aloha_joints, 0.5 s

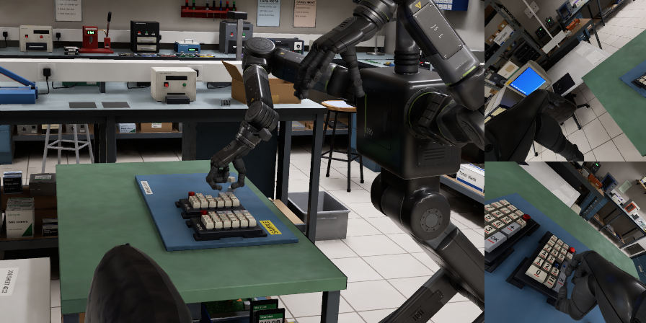R joints 112 36 -123 121 53 -64 101, 458 -121 52, -5 2 -100, 100 -3 -5, 11, tips 17 28 107, 18 66 108, 7 44 74, -10 40 66, -21 39 60. L joints 123 72 -68 91 88 -105 18, 420 442 412, 0 0 -100, -100 0 0, 96, tips 15 12 123, 21 -106 124, 4 -106 125, -13 -107 122, -28 -104 102. Torso joints 254. Base. Camera 909 1575 589, -27 -93 -25, -96 27 4
[2.155, 1.251, -1.184, 1.582, 1.530, -1.830, 0.318, 1.00, 0.015, 0.012, 0.123, 0.021, -0.106, 0.124, 0.004, -0.106, 0.125, -0.013, -0.107, 0.122, -0.028, -0.104, 0.102, 1.959, 0.623, -2.150, 2.112, 0.924, -1.111, 1.757, 0.12, 0.017, 0.028, 0.107, 0.018, 0.066, 0.108, 0.007, 0.044, 0.074, -0.010, 0.040, 0.066, -0.021, 0.039, 0.060, 0.254, 0.000, 0.000, 0.000]

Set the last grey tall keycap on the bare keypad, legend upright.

[2.155, 1.252, -1.184, 1.580, 1.530, -1.830, 0.316, 1.00, 0.015, 0.012, 0.123, 0.021, -0.106, 0.124, 0.004, -0.106, 0.125, -0.013, -0.107, 0.122, -0.028, -0.104, 0.102, 2.065, 0.865, -2.315, 2.076, 1.212, -0.533, 0.672, 0.12, 0.017, 0.028, 0.107, 0.018, 0.066, 0.108, 0.007, 0.044, 0.074, -0.010, 0.040, 0.066, -0.021, 0.039, 0.059, 0.253, 0.000, 0.000, 0.000]
